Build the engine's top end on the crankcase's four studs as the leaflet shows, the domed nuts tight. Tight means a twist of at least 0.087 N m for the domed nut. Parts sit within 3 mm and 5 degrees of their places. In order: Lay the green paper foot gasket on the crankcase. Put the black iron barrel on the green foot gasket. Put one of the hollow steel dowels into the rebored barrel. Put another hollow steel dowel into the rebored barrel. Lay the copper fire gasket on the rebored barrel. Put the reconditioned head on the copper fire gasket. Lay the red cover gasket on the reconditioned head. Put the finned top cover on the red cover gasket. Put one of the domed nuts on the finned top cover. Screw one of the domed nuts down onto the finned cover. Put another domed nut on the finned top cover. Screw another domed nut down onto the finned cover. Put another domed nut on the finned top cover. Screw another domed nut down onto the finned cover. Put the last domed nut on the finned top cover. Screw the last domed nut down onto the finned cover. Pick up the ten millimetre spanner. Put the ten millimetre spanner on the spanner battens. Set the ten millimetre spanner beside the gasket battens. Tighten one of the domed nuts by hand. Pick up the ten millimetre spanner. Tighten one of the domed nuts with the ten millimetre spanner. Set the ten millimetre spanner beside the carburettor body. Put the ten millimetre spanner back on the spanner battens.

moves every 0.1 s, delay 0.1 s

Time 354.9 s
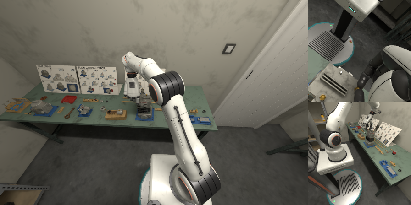C550 R468649386500598522504522402000t524553654i527578656m509563589r486560580l469559572e510558316 E503549

R502495500t500503499i500497499
R502493500500499501500t500499500i500500499
R502492499500495501500t500498500i500501499
R502494500497482500500t500496500i500502499
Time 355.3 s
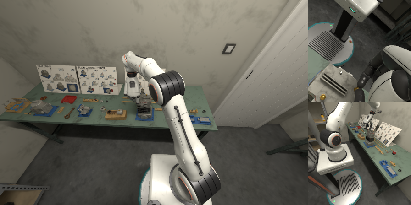C550 R468648386499598521504521402000t524554654i526578656m509563589r486560580l469559572e511558316 E503549

R502497499493469498500t500495500i499505500m500500503r500499502l500499502
R502500500491464496500i499505501m500497506r500499505l500498505
R501500499491465494500m500498510r500498505
R500501499491466493500m500499505r500498509l501498507
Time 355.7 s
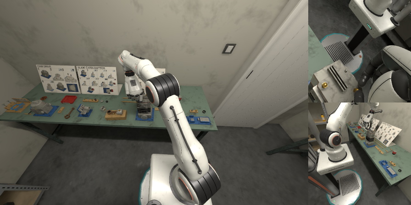C550 R468646386494599512542513410002t524549654i526583656m509563592r486559582l469558574e506563318 E503549

R500502499492460492500m500500503l501500505
R501502499493452490500m500500503r499500505l500500504
R501500497495449487500r500500503l500500502
R500498497496447483500m500500503r500500503l500500502
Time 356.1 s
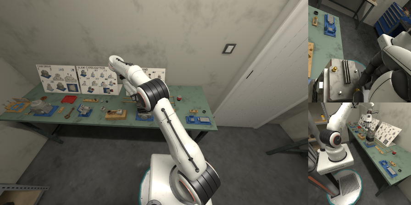C550 R469647385501600498587498450003t524548654i525585656m509561598r486557590l469557581e498568317 E503549

R500497498499448482500m500500503
R500497498502451484500m500500503r500500502l501500502
R502497498504455489500m500500503l501499501
R502498498503457495500m500501503l501499501
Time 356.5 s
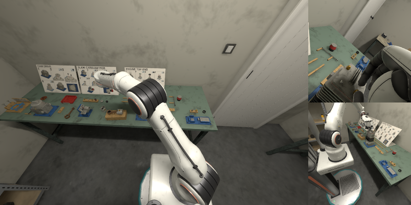C550 R470646386524597505594475523003t524548654i525585656m509561602r486557593l469557583e496557303 E503549

R502498498502460499500
R503498498501461501500
R502499498501461501500
R502499498501461501500
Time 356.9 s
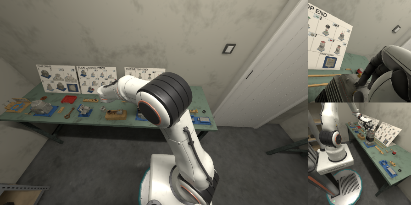C550 R471646387520595522562470572003t524548654i525585656m509561605r486557594l470556584e508542288 E503549

R502501498500461501500
R503504499500462502500
R502506499500467502500
R502505497500480502500
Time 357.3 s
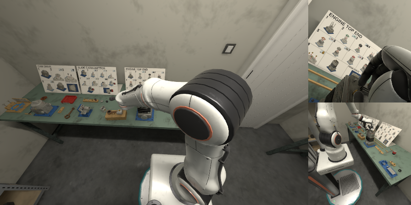C550 R470647388505595530513470594004t524548654i525585656m509561605r486557594l470556584e525534277 E503549

R501501497
hold
R501499499500500500500
hold
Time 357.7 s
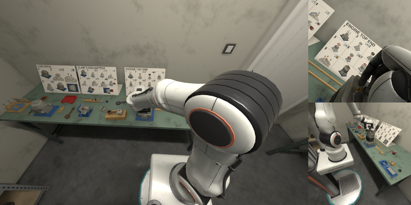C550 R470648387499595530496470595004t524548654i525585656m509561605r486557594l470556584e529532275 E503549

hold
R501500500t500503500i500497500
R501501501t500505500i500495500
R501501500500501500500
Rt500499500i500495500
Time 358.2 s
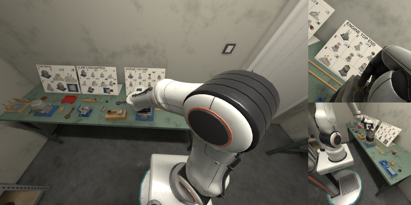C550 R470649387499595530496470595000t524551654i526582657m509561605r486557594l470556584e528533275 E503549

R501499500i501495500
R501499500500503501500t501501499i501498499r500500499
R501499500500515500500t501506498i501496497m500500496r500500496l500500497
R500499499501528500500t501510496i501493495m500499495l501500496
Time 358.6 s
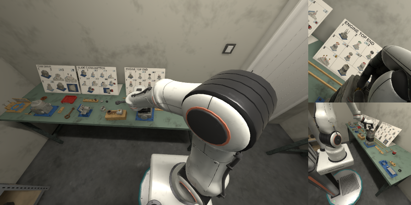C550 R470649388500595530502470595000t524550654i527578657m509561605r486557594l470556584e528533275 E503549

R498499499501536499500t501511495i501493496r500500496l501501496
R498499499500539499500t502512495i501493497m500500495r500500496l501501496
R498499500499540499500m500500495r500500496
R498499500499541499500r500501496l500501497
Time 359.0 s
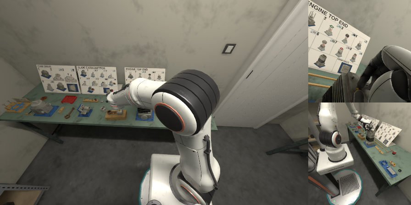C550 R471649387515595526550470581000t523551654i526577656m509561599r486557588l470557579e515538283 E503549

R498500501500541499500m500500496r500501496l500501497
R498500501500540500500m500500496r499501496l500501497
R499500502499539501500
R499500502498539504500t503511495m500501496r499501497l500501497
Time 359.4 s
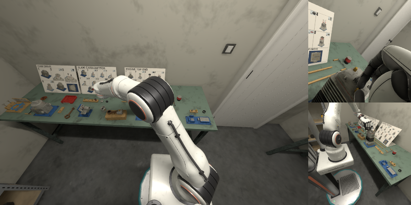C550 R470649386527596513588471538000t523552654i526577656m510561593r486558583l470558575e498551297 E503549

R501501502499542511500
R502502501500546517500
R502502501503548517500t503509496i502491495m500502498r500502498l500501499
R501502501504549514500
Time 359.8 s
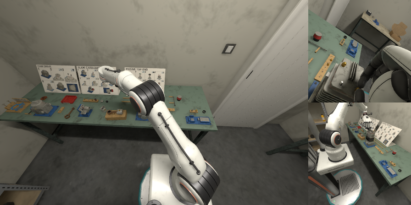C550 R469649385512599498596488476000t523554654i526578656m510562590r486559581l469559573e494565311 E503549

R501502501505549511500
R501501501506546509500
R501501500508539507500
R501500499510532507500
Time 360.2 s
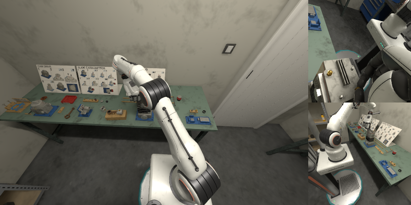C550 R468649385498600505558506419000t524554654i526579656m510564589r486560580l469560572e501569320 E503549

R501500499510530506500
R501500500508533504500
R501500500506532503500
R501500500503519502500
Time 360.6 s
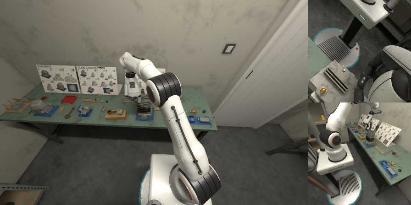C550 R468649386499598520514520403000t525553654i527578656m510564589r486560580l469560572e508561317 E503549

hold
hold
R502498500i501492497r500501499
R502495500t500504498i500496499
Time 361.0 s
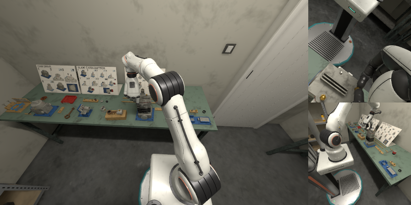C550 R468649386500598521503521402000t525553655i527578656m510564589r486560580l469560572e510559316 E503549

R502493500501499501500t500499500i500500499r500499500
R502493500500495501500i500501499r500499500
R502494500497482500500t500496501i500502499
R502497499494468498500t500496500i500504500m500499502r500500501l500499501
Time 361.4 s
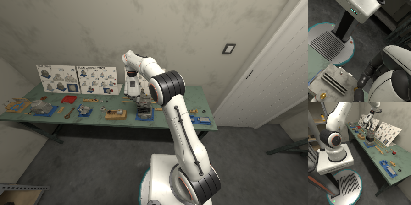C550 R468647386497598521510521403000t525553654i526579656m510564589r486560579l469560572e511558316 E503549

R501499499491464496500t500496500i500505500m500499508r500498506l501498505
R501501499490465494500m500497511r500499505l500498504
R501502500491465493500m499498511r500498509l501497508
R500502499492460491500m499500508l500500505
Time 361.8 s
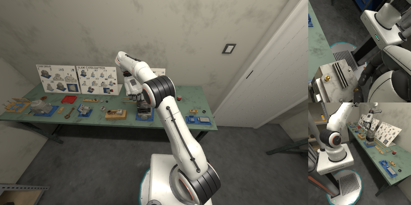C550 R468646386495600506559508419003t525549654i526584656m510561598r486558585l469558576e504565319 E503549

R501501498493453490500i499501500m499501505r500499506l500501504
R500500498495449487500l501500502
R501498498497447483500m500500502r500500503l501500502
R500497497499449482500i500499500r500500503
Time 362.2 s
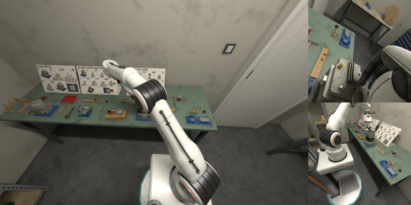C550 R469647385510599497597490477004t525549654i525586656m509562604r486557591l469557582e497566314 E503549

R500497497502451484500l500499502
R502498498503455489500
R502498498503458495500
R503498499502460499500l501499501
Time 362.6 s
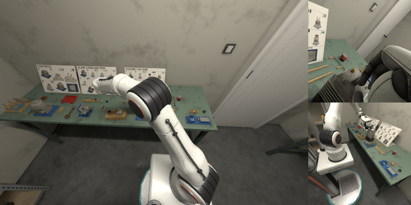C550 R471646386527596513585471544004t525549654i525585656m509561605r486557594l469556584e497553299 E503549

R503498498501460501500
R502499498501460501500
R502499499501461501500
R502501499500462501500
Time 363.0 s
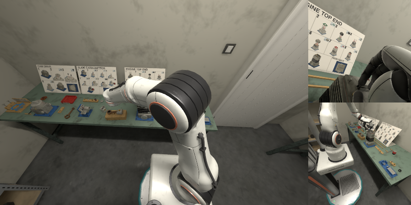C550 R471646388515595526545469584004t525548654i525585656m509561605r486557594l470555585e513539285 E503549

R503504499500463502500t499500500
R503507498500466502500
R502506497500479502500
R502504498
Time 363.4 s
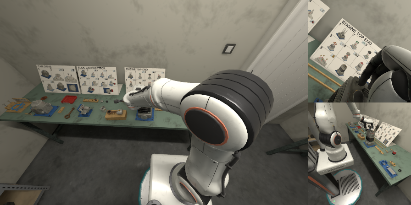C550 R470648388500595530498470595002t525550653i525585656m509561605r486557594l470555585e527533276 E503549

hold
Rt500497503
hold
R502500498t500496504
R502499497t499496504
